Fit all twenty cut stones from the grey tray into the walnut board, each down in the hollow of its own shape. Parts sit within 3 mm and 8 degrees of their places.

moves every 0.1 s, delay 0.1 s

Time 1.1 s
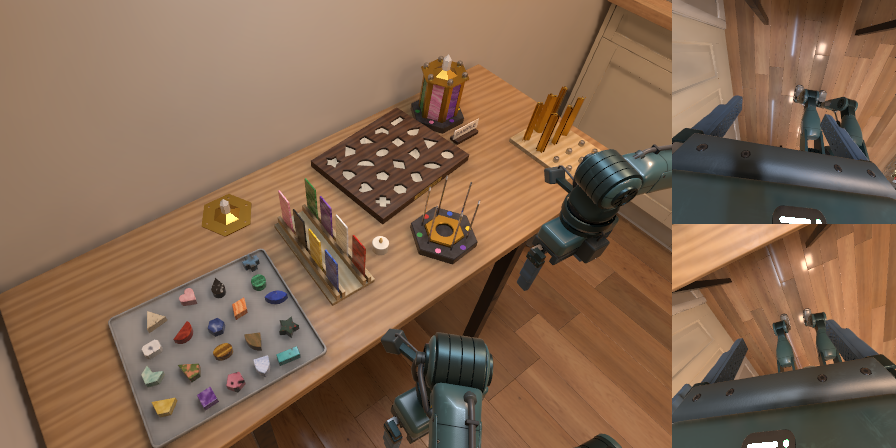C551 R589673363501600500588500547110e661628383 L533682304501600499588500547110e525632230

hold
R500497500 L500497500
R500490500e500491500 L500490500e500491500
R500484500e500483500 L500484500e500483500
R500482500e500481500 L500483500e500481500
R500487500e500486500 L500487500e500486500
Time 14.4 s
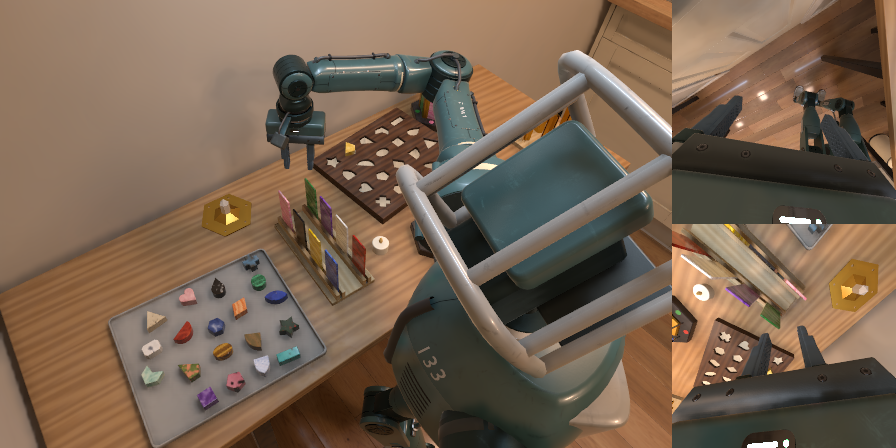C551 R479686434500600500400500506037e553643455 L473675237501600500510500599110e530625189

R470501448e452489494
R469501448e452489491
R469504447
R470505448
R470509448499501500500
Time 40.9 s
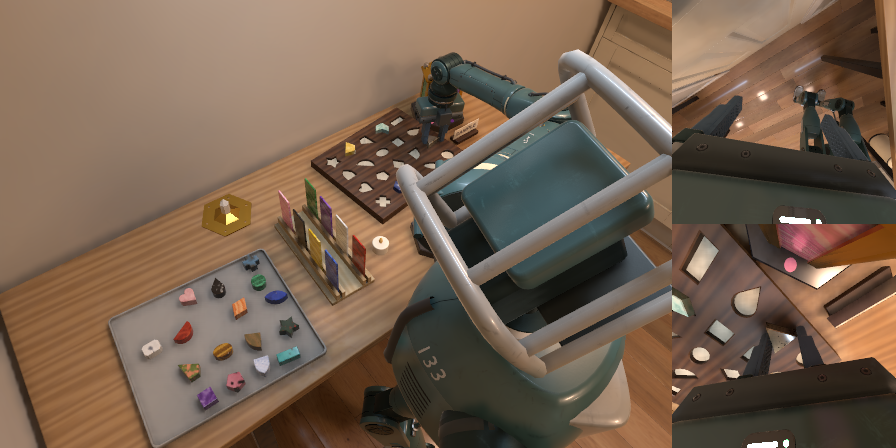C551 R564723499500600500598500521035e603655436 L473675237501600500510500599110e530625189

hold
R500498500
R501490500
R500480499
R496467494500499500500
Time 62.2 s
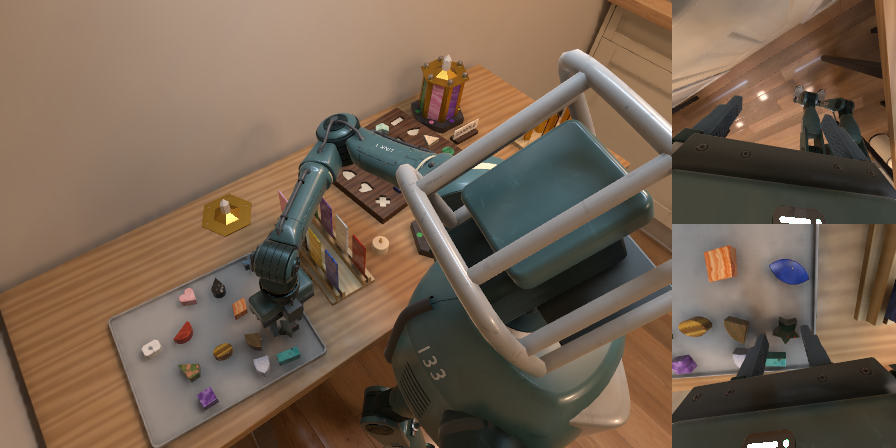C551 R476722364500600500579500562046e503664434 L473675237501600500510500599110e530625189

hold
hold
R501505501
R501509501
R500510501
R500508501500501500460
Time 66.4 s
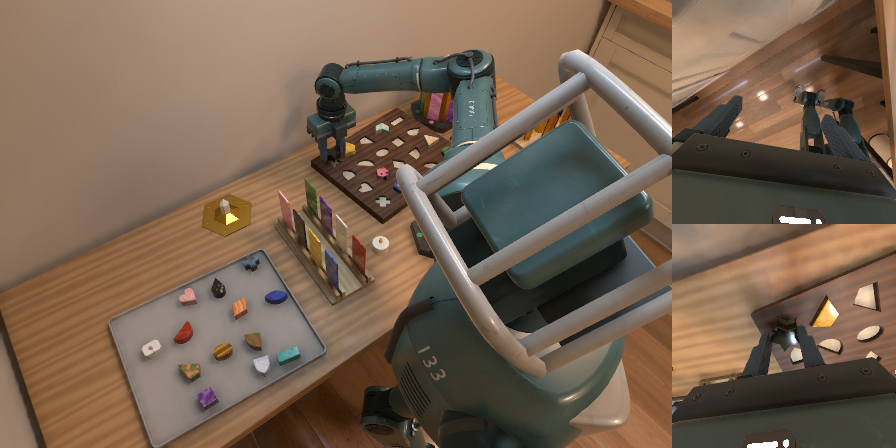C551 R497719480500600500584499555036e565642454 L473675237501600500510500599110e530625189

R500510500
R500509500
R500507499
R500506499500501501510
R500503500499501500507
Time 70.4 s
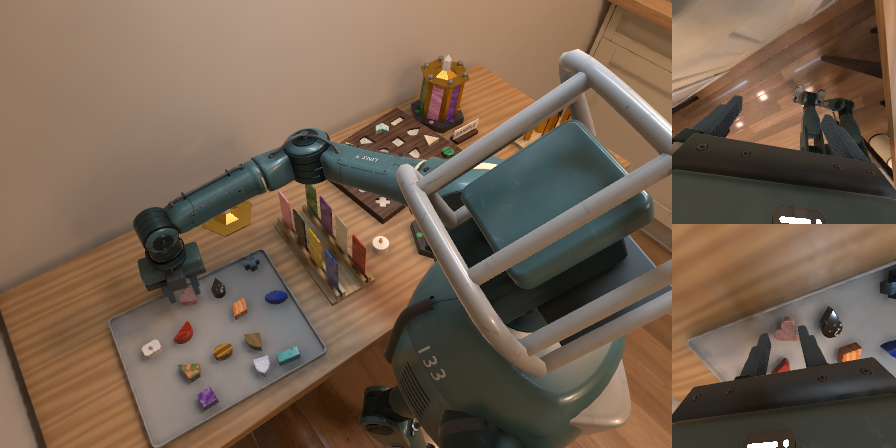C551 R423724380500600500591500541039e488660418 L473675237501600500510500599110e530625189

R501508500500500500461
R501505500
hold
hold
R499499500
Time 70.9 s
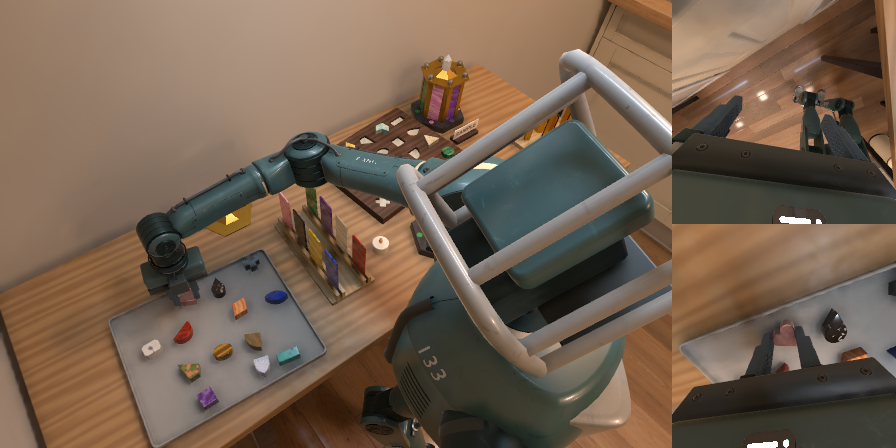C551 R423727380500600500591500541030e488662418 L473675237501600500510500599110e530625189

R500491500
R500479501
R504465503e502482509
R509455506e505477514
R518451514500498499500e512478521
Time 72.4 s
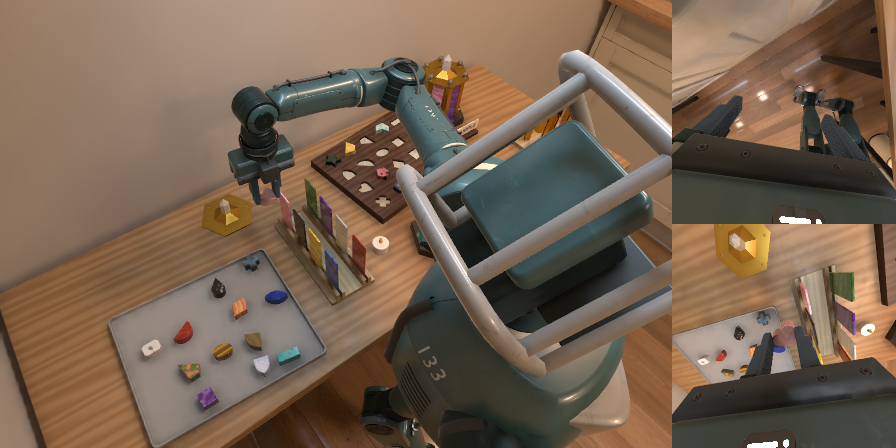C551 R468687417499600500588501547030e531645452 L473675237501600500510500599110e530625189

R551500539500498499500
R550503539500498499500
R550506539500498500500
R549512538500497500500
R547517537e554498484
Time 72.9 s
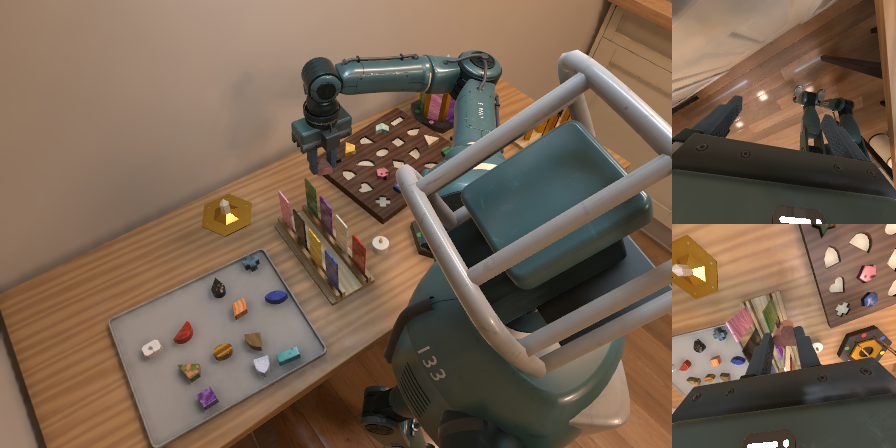C551 R496688440499600500586501551030e566643454 L473675237501600500510500599110e530625189

R543526534500498499500
R539536531501498500500
R531546524501498500500
R520549516500498500500
R511543509500498499500e500500500
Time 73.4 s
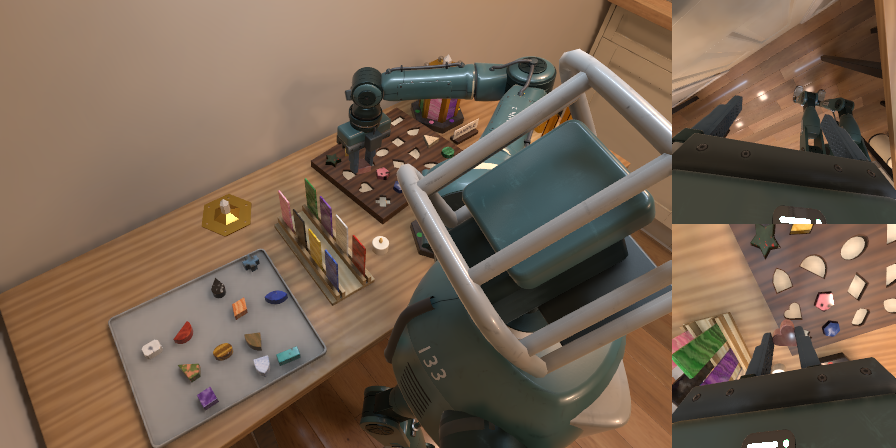C551 R516707456500600500584500555030e589640446 L473675237501600500510500599110e530625189

R504532504e498503502
R500517500
R500505500
hold
hold
R500504500
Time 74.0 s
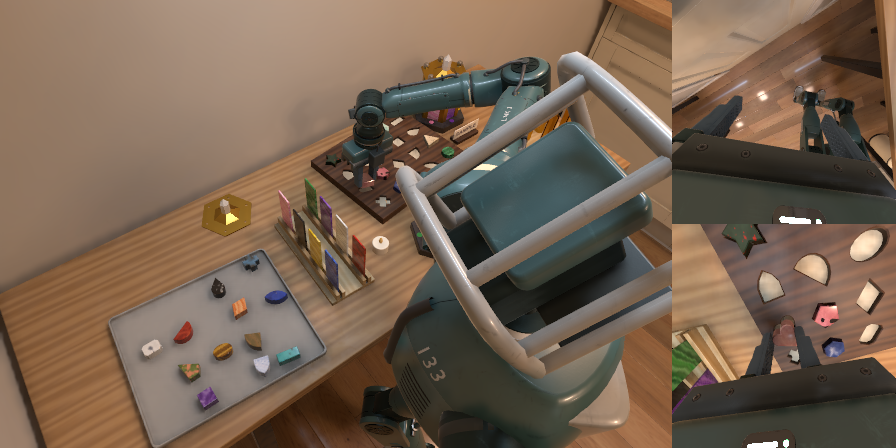C551 R518719458500600500583500556030e589641446 L473675237501600500510500599110e530625189

R500508500
R500509500500499500500
R500508500
R500507500
R500506500500500500510
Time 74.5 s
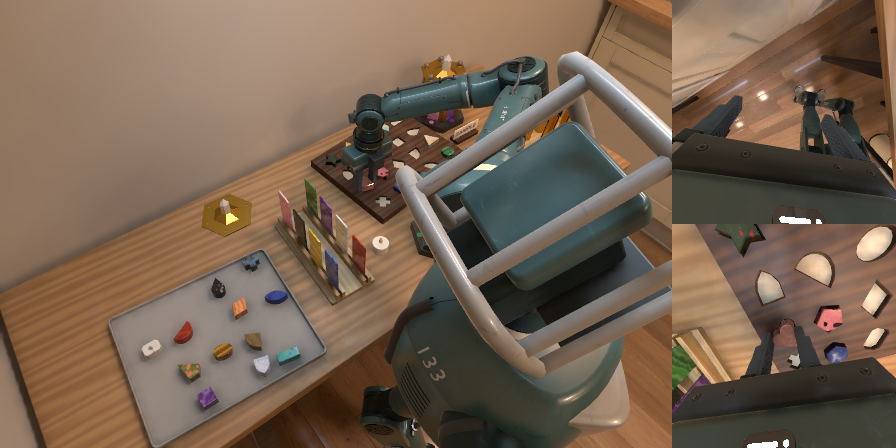C551 R518722458500600500583500556030e587641447 L473675237501600500510500599110e530625189

R500505500500500500508
R500501500
hold
R500498500
R500490500
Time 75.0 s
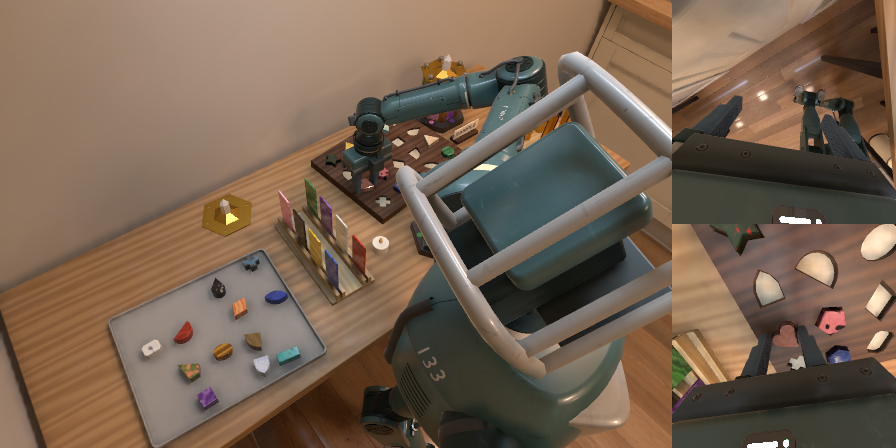C551 R518724458500600500583500556038e587641447 L473675237501600500510500599110e530625189

R500480499
R498467496
R495456492500500500497e507500496
R489450482e503503499
R483451472e492505505
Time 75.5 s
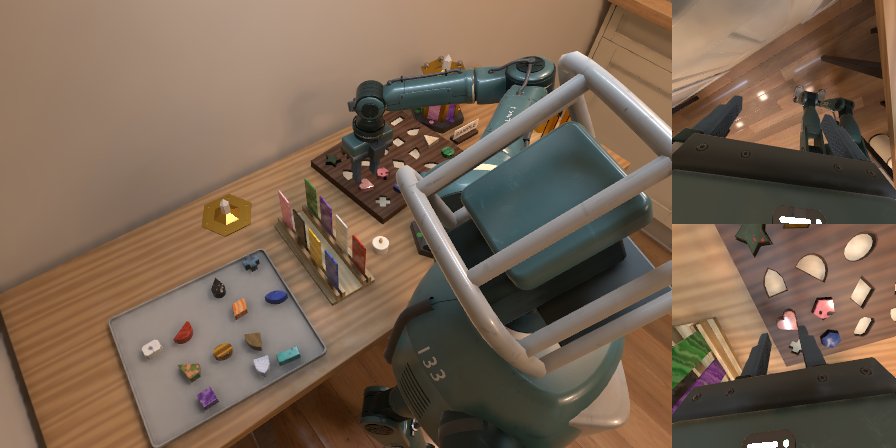C551 R517710456500600500583500556037e590640445 L473675237501600500510500599110e530625189

R477458463
R473467456
R470477451
R468483448500499500500
R467490447
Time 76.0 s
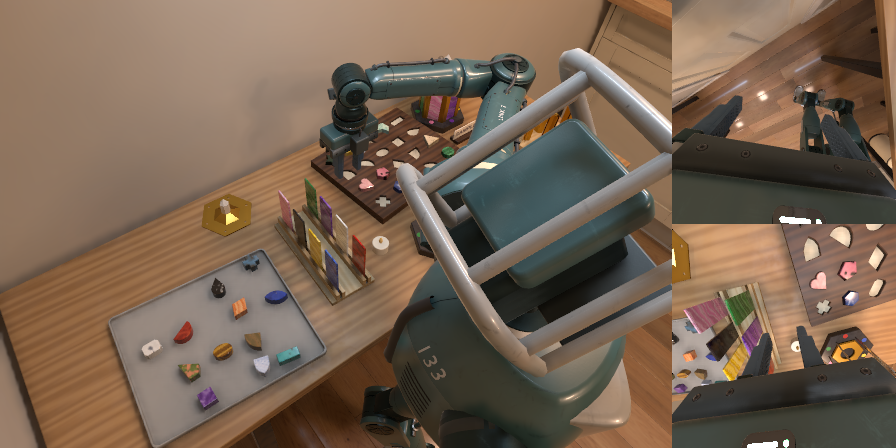C551 R505689435500600500583500556035e578642451 L473675237501600500510500599110e530625189

R468495447
R467498447499500500500
R467499447
R467500447e429504492
R467501446e429502484
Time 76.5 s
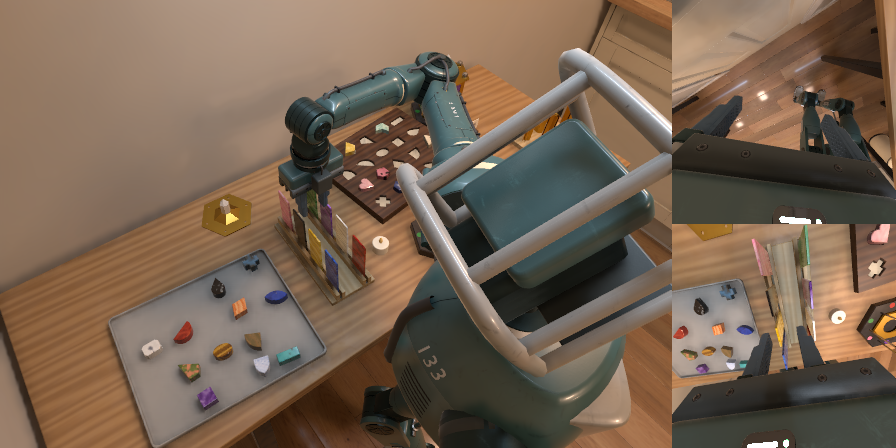C551 R487686405500600501582499557035e542644455 L473675237501600500510500599110e530625189

R466503446e432500478
R467504447499499501500
R467505446
R467507447
R467510447
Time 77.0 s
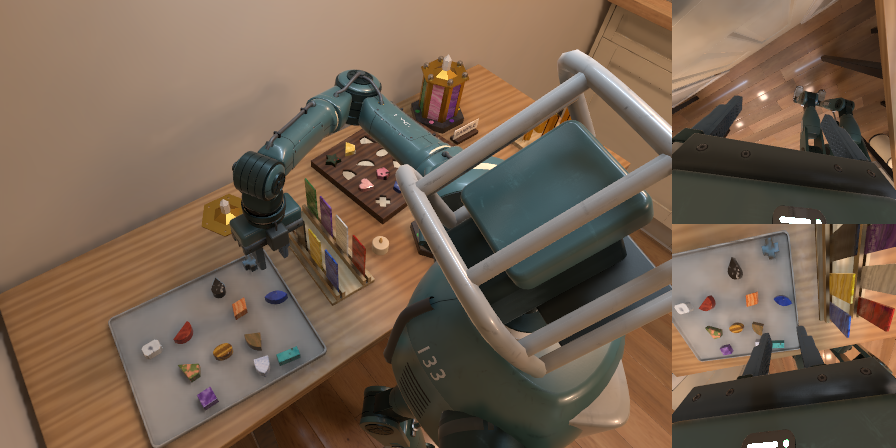C551 R470688375500600500582500558035e506645440 L473675237501600500510500599110e530625189

R468513448500499500500
R468517448
R468522450
R470528454e476509456
R472535458
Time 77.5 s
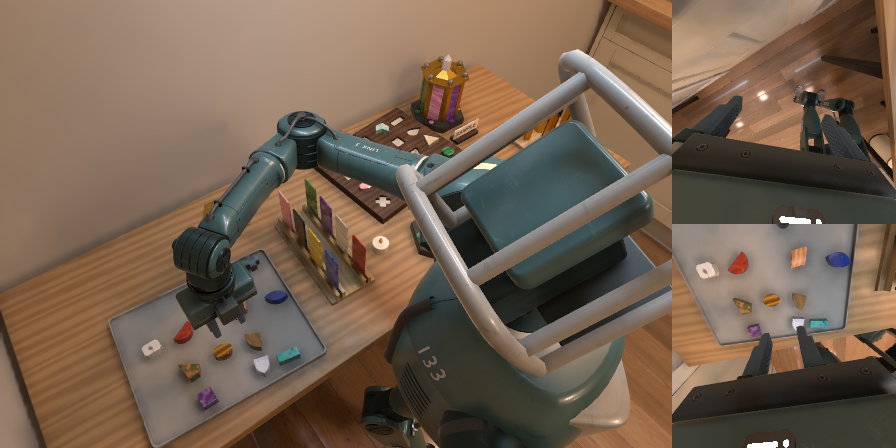C551 R453696346501600501581499558035e484649414 L473675237501600500510500599110e530625189

R477543465499499501500
R483548474
R490543486
R495533495
R498518500
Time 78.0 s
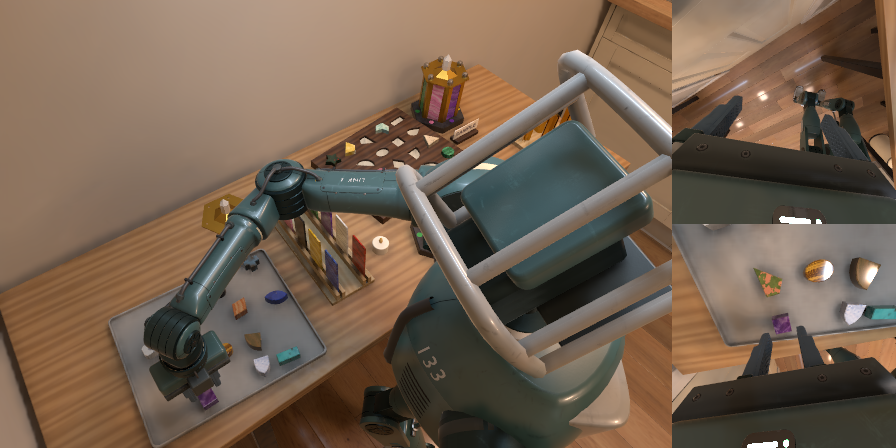C551 R443718329500600500581499559035e478659395 L473675237501600500510500599110e530625189

hold
hold
R500500500
R500501500
R500505500
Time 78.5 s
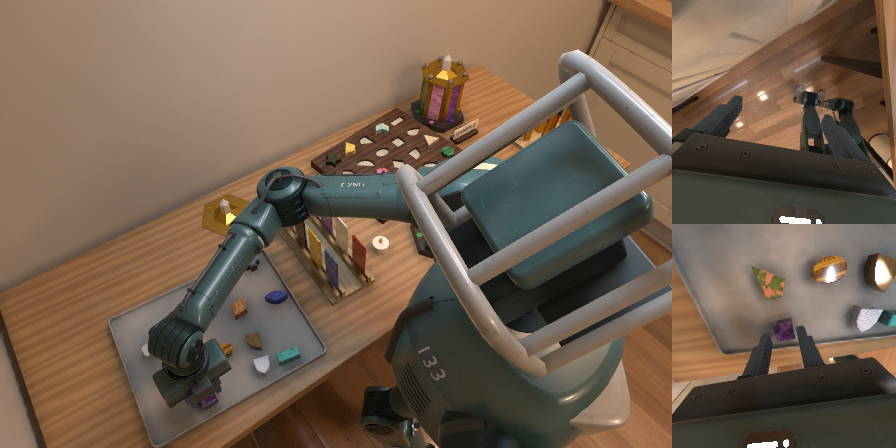C551 R442722329500600500581500559035e478662395 L473675237501600500510500599110e530625189

R500509500
R500510500
R500508501500500500465
R500505501
hold
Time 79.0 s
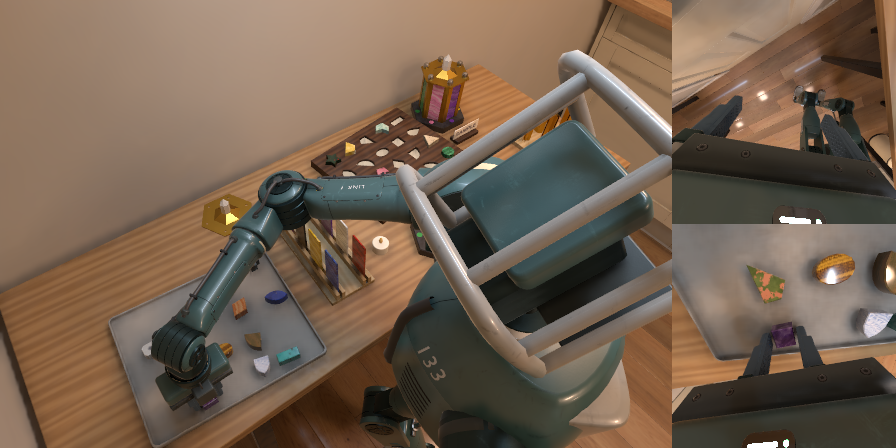C551 R443727329500600500581500559029e479664395 L473675237501600500510500599110e530625189

hold
R500499500
R500490500e498491501
R500479500
R503466504
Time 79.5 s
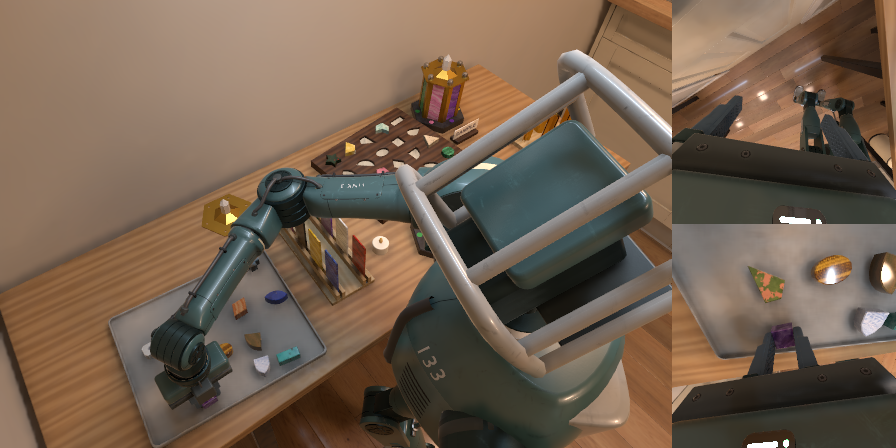C551 R442724329500600500581500559026e479662395 L473675237501600500510500599110e530625189

R507455511
R513452523500499500500
R520455533
R525462541500499499500e517479543
R529469547e523483546
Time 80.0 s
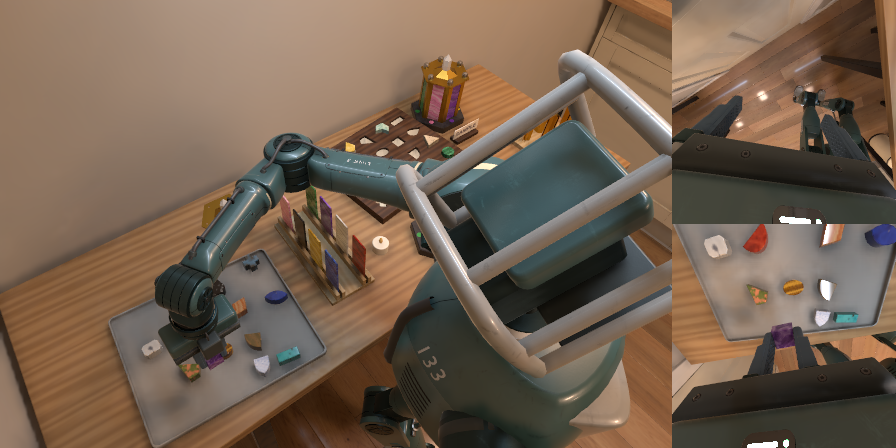C551 R449701340499600499580501560026e480652407 L473675237501600500510500599110e530625189

R531476550501499499500
R532482552
R533486553
R533489554500499499500
R533492554
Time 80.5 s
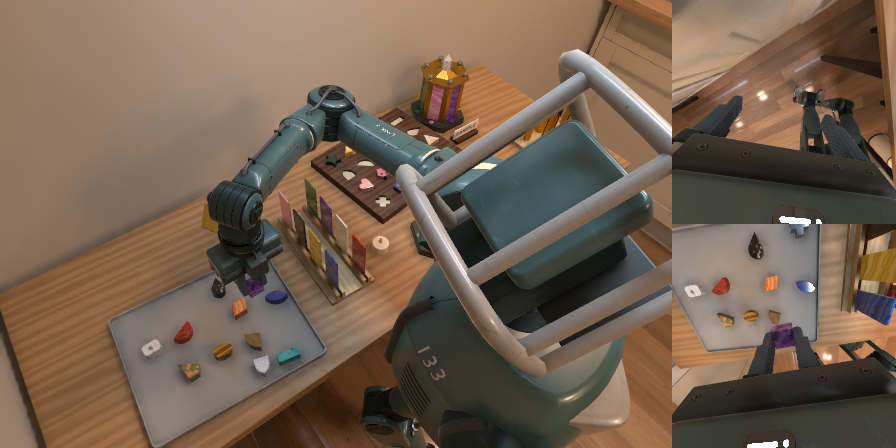C551 R465689369499600500579501561026e497646433 L473675237501600500510500599110e530625189

R533494554501499499500
R533496554
R533497554500499499500
R534498555
R533499554500499500500
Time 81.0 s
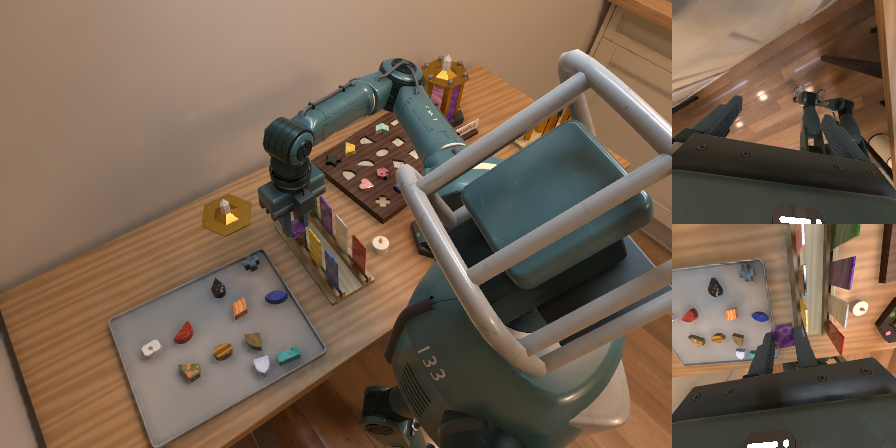C551 R483686399500600499578501562026e530645452 L473675237501600500510500599110e530625189

R533501554
R533501555501499500500
R533501554e563497492
R533501554501499499500
R532503555
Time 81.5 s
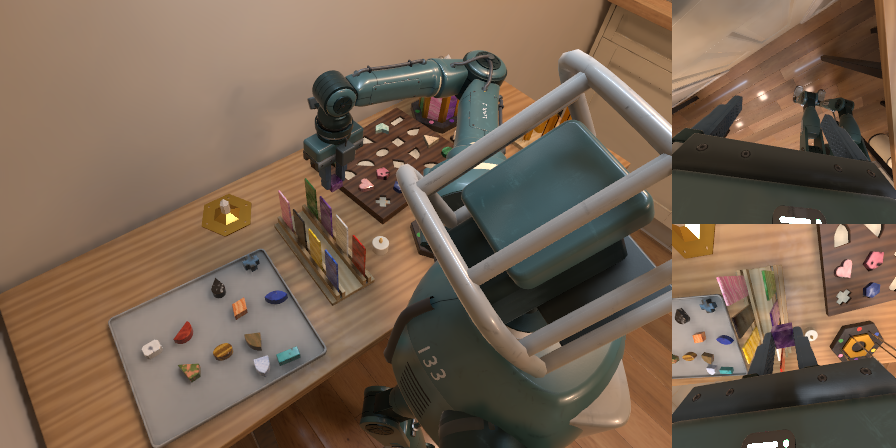C551 R500686429499600500577501564026e568642454 L473675237501600500510500599110e530625189

R532504554
R533505554500499500500
R533506554e528500485
R532508553501499500500e520502488
R532511553e514502491
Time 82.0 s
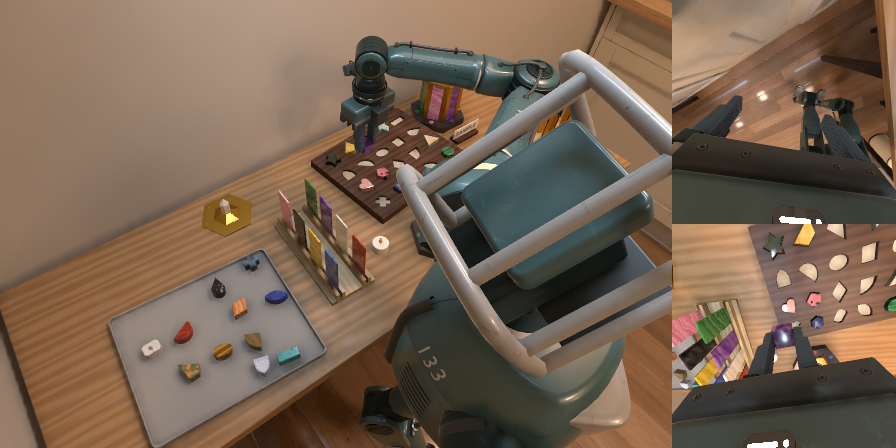C551 R518689459500600499576501565026e590641445 L473675237501600500510500599110e530625189

R532514553501499500500
R531517552501498500500
R529523550
R527528548
R523537541500499500500
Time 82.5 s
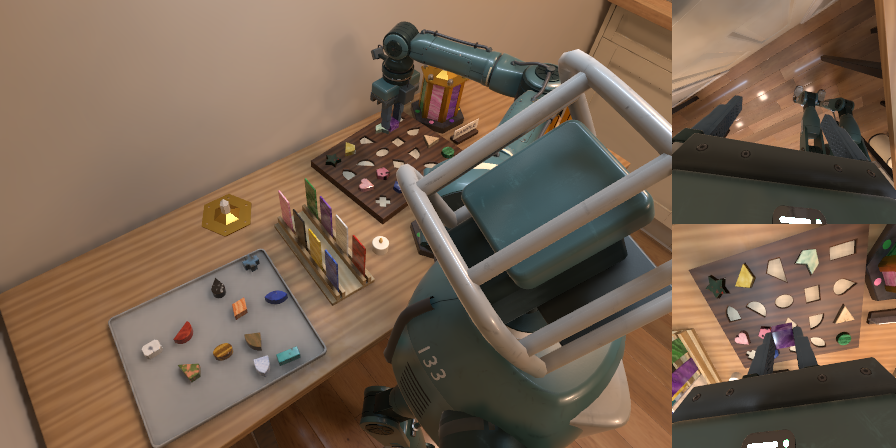C551 R535699487500600499575501566026e595641442 L473675237501600500510500599110e530625189

R517543532e489509508
R509539519501499500500e491510507
R502531508
R499517502
hold
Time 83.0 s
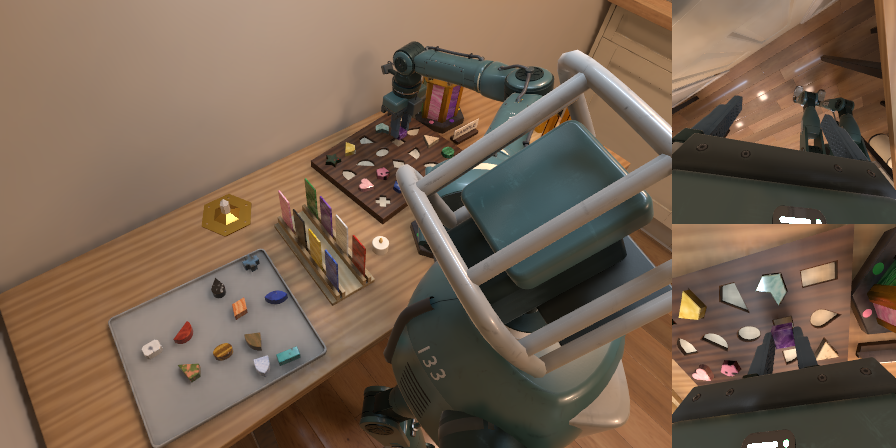C551 R542718500500600500574500567026e591645445 L473675237501600500510500599110e530625189

hold
hold
R499505500
R499509500
R499510500
R499509500
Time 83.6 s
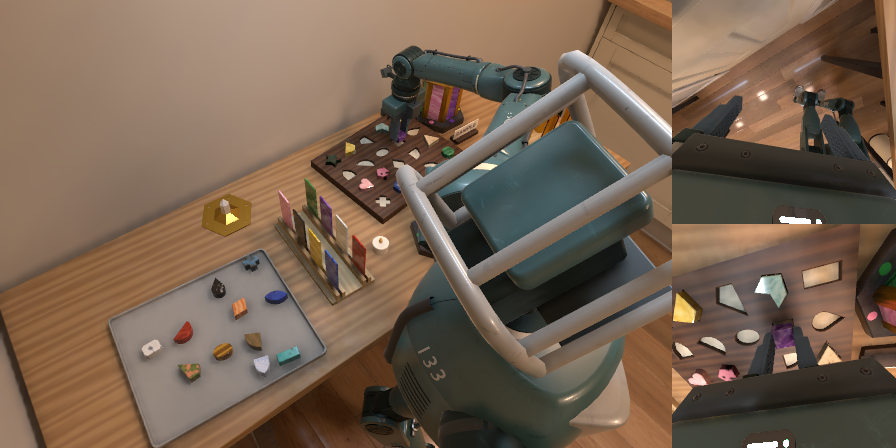C551 R541720500500600500574500567026e590645445 L473675237501600500510500599110e530625189

R500507500
R500506500500499500510
R499506500500499500507
R499502500500500500500
hold
